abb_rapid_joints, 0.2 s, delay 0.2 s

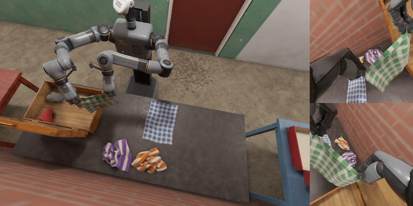R joints 80 63 -47 90 91 -77 8, 657 -167 1175, 0 0 -100, 79 62 1, 0, tips 17 39 123, 24 51 125, 6 50 125, -13 47 121. L joints 95 44 -60 106 69 -107 93, 568 5 1176, 0 -1 -100, -95 -31 0, 0, tips 15 -40 124, 24 -52 125, 6 -51 125, -13 -48 121. Torso joints 618. Base. Camera 918 348 1999, -39 -6 -92, -22 97 3
T_ROB_R: MoveAbsJ [80.5,63.1,-46.6,90.3,91.3,-77.5,8.0], vmax, fine, tool0;
T_ROB_R: g_MoveTo 0.0;
T_ROB_R: Set_thumb [17.1,38.9,123.5];
T_ROB_R: Set_index [23.8,51.0,125.1];
T_ROB_R: Set_middle [5.6,49.8,124.5];
T_ROB_R: Set_ring [-12.6,47.3,121.2];
T_ROB_L: MoveAbsJ [95.4,43.6,-60.1,105.6,68.8,-107.4,93.2], vmax, fine, tool0;
T_ROB_L: g_MoveTo 0.0;
T_ROB_L: Set_thumb [14.8,-39.8,124.0];
T_ROB_L: Set_index [23.9,-51.9,125.3];
T_ROB_L: Set_middle [5.6,-50.9,124.7];
T_ROB_L: Set_ring [-12.6,-47.7,120.9];
Set_torso [618.2];
Set_base [0.0,0.0,0.0];

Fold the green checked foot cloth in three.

T_ROB_R: MoveAbsJ [80.2,63.0,-46.6,89.6,91.4,-77.3,7.3], vmax, fine, tool0;
T_ROB_R: Set_thumb [22.9,79.1,99.8];
T_ROB_R: Set_index [21.8,25.3,111.2];
T_ROB_R: Set_middle [5.6,38.3,117.8];
T_ROB_R: Set_ring [-13.2,47.9,121.2];
T_ROB_L: MoveAbsJ [95.5,42.9,-60.4,104.8,68.6,-107.3,93.0], vmax, fine, tool0;
T_ROB_L: Set_thumb [23.3,-82.6,98.9];
T_ROB_L: Set_index [21.8,-25.2,111.1];
T_ROB_L: Set_middle [5.6,-37.6,117.1];
T_ROB_L: Set_ring [-13.1,-48.0,120.9];
Set_base [21.6,-0.8,-4.5];
